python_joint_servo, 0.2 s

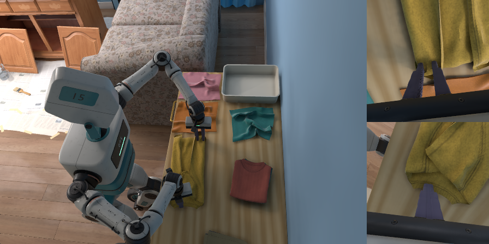R joints 98 31 -114 113 -91 69 -30, 389 -116 14, 0 0 -100, 94 34 0, 0. L joints 106 51 -124 106 -86 67 -37, 440 271 21, 0 0 -100, -100 -4 0, 20. Torso joints 305. Base. Camera 656 -701 1493, -18 58 -79, 98 14 -11
right.servo_j([1.714, 0.549, -1.993, 1.975, -1.595, 1.208, -0.518])
right.gripper.move(0.000)
left.servo_j([1.854, 0.898, -2.169, 1.853, -1.493, 1.167, -0.649])
left.gripper.move(0.020)
torso.move(0.305)
base.move(0.000, 0.000, 0.000)

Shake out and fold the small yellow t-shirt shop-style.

right.servo_j([1.712, 0.551, -1.995, 1.975, -1.597, 1.207, -0.520])
left.servo_j([1.854, 0.898, -2.169, 1.852, -1.494, 1.167, -0.650])
